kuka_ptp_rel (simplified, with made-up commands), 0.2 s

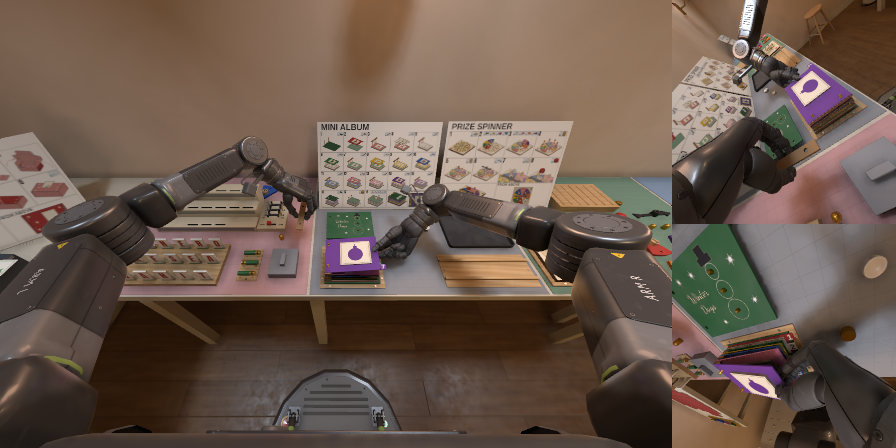R joints 77 35 -103 63 141 -76 72, 453 -111 72, -49 87 -5, -1 -6 -100, 0, tips 14 40 124, 23 53 125, 6 53 125, -10 43 56, -22 41 51. L joints 78 29 -80 65 110 -68 -62, 553 103 115, 0 -1 -100, 0 100 -1, 15, tips 15 -31 124, 24 -61 126, 6 -61 125, -10 -41 62, -21 -40 55. Torso joints 313. Base. Head 0 47. Camera 86 0 601, 66 0 -75, 0 -100 0

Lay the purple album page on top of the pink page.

R: PTP_REL {A1 0.19, A2 0.08, A3 -0.31, A4 0.37, A5 -0.50, A6 0.26, A7 0.56}
L: PTP_REL {A1 0.00, A2 -0.03, A3 0.00, A4 -0.05, A5 0.01, A6 -0.01, A7 -0.02}
L: GRIP(0.0)
L: SET_thumb({thumb_x -0.6, thumb_y -4.3, thumb_z -1.1})
L: SET_index({index_x -0.7, index_y 0.9, index_z 0.2})
L: SET_middle({middle_x -0.3, middle_y 1.0, middle_z -0.4})
